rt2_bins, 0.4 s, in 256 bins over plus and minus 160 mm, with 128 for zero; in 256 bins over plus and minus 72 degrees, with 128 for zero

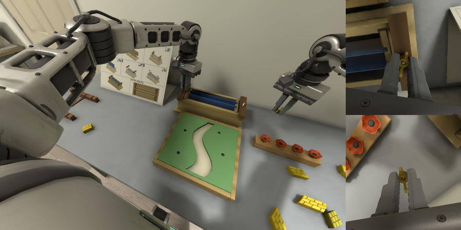R 573 -174 975, -1 0 -100, 55 84 0, 13. L 570 195 968, 0 0 -100, 34 94 0, 13. Base. Head 26 47. Camera 111 35 1296, 61 30 -73, 44 -90 0

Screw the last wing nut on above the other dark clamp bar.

0 135 193 144 128 128 147 255 128 128 128 128 128 128 255 128 128 128 128 128
